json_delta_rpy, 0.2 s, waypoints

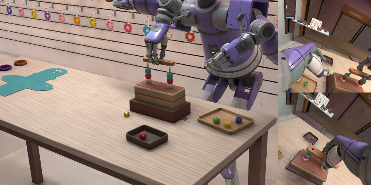R 541 59 214, 0 0 -100, 100 0 0, 17, tips 15 31 124, 23 63 125, 6 63 125, -10 43 56. L 512 260 226, 30 -76 -57, -93 -37 0, 22, tips 15 -21 124, 15 -73 125, 6 -43 74, -10 -40 66. Base. Camera 1856 1077 736, -71 -60 -36, -63 77 -5

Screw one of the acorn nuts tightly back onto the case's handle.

{"right": {"position": {"x": 0.0, "y": 0.0, "z": -5.0}, "grip": 0.03, "thumb": {"thumb_x": 2.4, "thumb_y": 18.2, "thumb_z": -6.1}, "index": {"index_x": -0.6, "index_y": -9.2, "index_z": -2.9}, "middle": {"middle_x": -0.8, "middle_y": -8.8, "middle_z": -3.7}, "ring": {"ring_x": 0.0, "ring_y": -0.4, "ring_z": 0.3}}, "left": {"thumb": {"thumb_x": 0.3, "thumb_y": -0.1, "thumb_z": 0.0}, "index": {"index_x": 0.0, "index_y": 0.8, "index_z": -0.1}, "middle": {"middle_x": 0.0, "middle_y": -0.1, "middle_z": 0.2}, "ring": {"ring_x": 0.0, "ring_y": 0.2, "ring_z": -0.4}}, "base": {"forward": -0.1, "left": 0.1, "turn_left": 0.0}}
